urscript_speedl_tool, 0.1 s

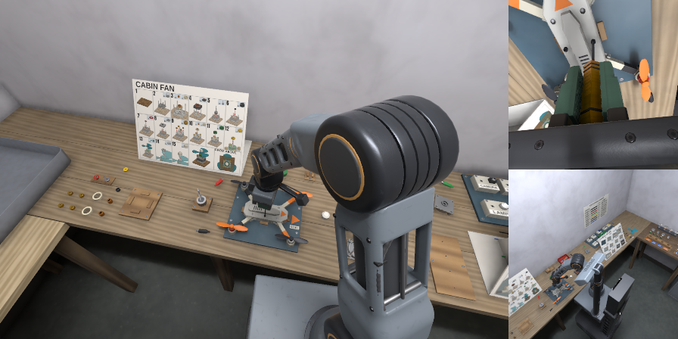R 34 624 368, 0 100 0, -33 0 -94, 17. Base. Head 8 52. Camera 748, 0 79 62, 100 0 0

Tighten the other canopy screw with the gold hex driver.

speedl(in_tool([-0.005, -0.002, -0.004, -0.02, -0.01, 1.99]), a=5)
rq_move(254)
set_base([0.000, 0.000, 0.00])
set_head([0.00, 0.00])
